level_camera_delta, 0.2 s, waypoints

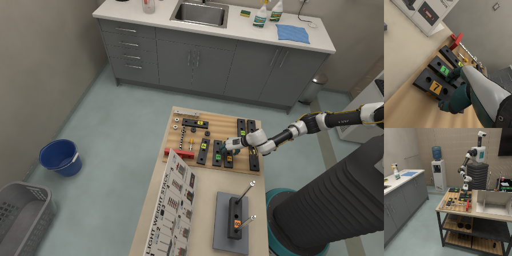R 287 1012 582, 1 100 9, -100 0 9, 53, tips 15 12 125, 23 80 125, 6 81 125, -10 40 66, -22 39 59. Base. Camera 1048, 6 80 60, 100 -7 0

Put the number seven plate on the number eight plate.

R497503501499501499501t500500500i501502500m500501501r500500500l500500500 B500500500
